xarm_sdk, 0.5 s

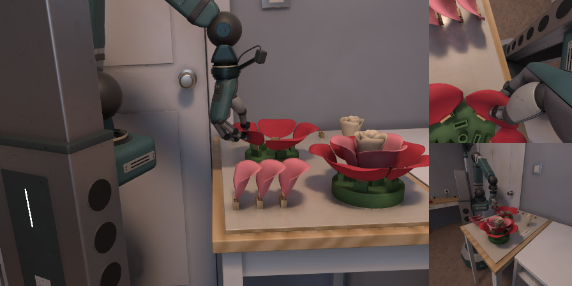R 197 -306 96, 52 -30 -80, -69 40 -60, 0, tips 14 39 125, 22 51 125, 4 51 124. Base. Camera -610 -664 329, 85 46 -27, 46 -88 -5
arm.set_servo_cartesian([196.7, -305.8, 96.1, -143.0, 0.0, -120.2])
arm.set_gripper_position(0)
arm.move_thumb(14.4, 38.8, 124.5)
arm.move_index(21.5, 50.6, 125.4)
arm.move_middle(4.4, 51.1, 123.6)
base.move(0.0, 0.0, 0.0)

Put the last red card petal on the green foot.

arm.set_servo_cartesian([193.8, -306.3, 81.1, -143.1, 0.1, -120.2])
arm.move_thumb(15.9, 49.6, 120.8)
arm.move_index(20.3, 45.7, 123.6)
arm.move_middle(4.6, 48.0, 122.0)
